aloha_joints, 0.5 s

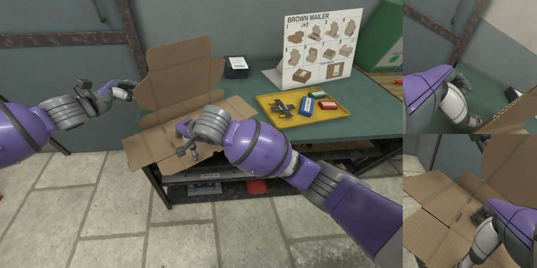R joints 64 24 -57 113 25 -80 35, 473 17 15, 2 1 -100, 87 49 2, 96, tips 16 -10 123, 21 104 125, 4 107 125, -13 107 122. L joints 90 61 -82 102 20 -17 132, 617 156 136, 34 -83 -44, -92 -38 0, 55, tips 17 -12 124, 21 -82 125, 4 -82 125, -12 -83 122. Torso joints 432. Base. Head -5 51. Camera 160 -7 459, 63 -5 -78, -8 -100 0
[1.567, 1.063, -1.425, 1.786, 0.352, -0.292, 2.301, 0.57, 0.017, -0.012, 0.124, 0.021, -0.082, 0.125, 0.004, -0.082, 0.125, -0.012, -0.083, 0.122, 1.116, 0.411, -0.991, 1.976, 0.429, -1.391, 0.618, 1.00, 0.016, -0.010, 0.123, 0.021, 0.104, 0.125, 0.004, 0.107, 0.125, -0.013, 0.107, 0.122, 0.432, 0.000, 0.000, 0.000, -0.084, 0.890]

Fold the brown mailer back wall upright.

[1.708, 0.910, -1.586, 1.890, 0.457, -0.791, 2.137, 0.61, 0.015, -0.008, 0.124, 0.021, -0.083, 0.125, 0.004, -0.082, 0.125, -0.012, -0.083, 0.122, 1.124, 0.400, -0.995, 1.945, 0.457, -1.402, 0.606, 1.00, 0.017, -0.008, 0.124, 0.021, 0.105, 0.124, 0.005, 0.105, 0.127, -0.013, 0.107, 0.122, 0.432, 0.000, 0.000, 0.000, -0.084, 0.890]
